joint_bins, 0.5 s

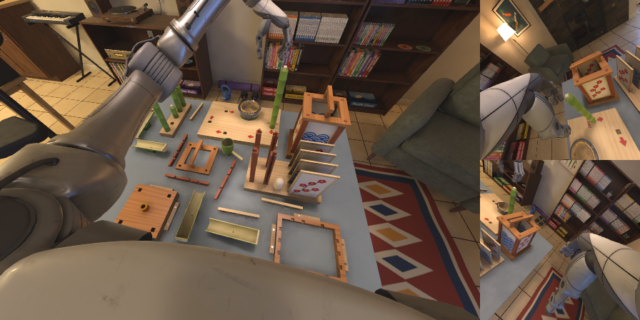R joints 8 93 30 128 96 -86 34, 472 -440 416, 0 1 -100, 98 17 0, 104, tips 9 -10 133, 25 112 135, 6 113 135, -11 113 131. L joints 80 29 -32 72 84 -90 -21, 746 34 351, 0 0 -100, -27 96 0, 54, tips 13 -16 134, 25 -86 135, 7 -86 136, -11 -86 131. Torso joints 692. Base. Head 12 55. Camera 126 12 599, 56 12 -82, 21 -98 0

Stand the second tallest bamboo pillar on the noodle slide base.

127 127 129 128 128 128 127 255 128 128 128 128 128 128 128 128 128 128 128 128 105 163 139 149 127 127 136 131 128 128 128 128 128 128 128 128 128 128 128 128 128 128 128 128 128 128
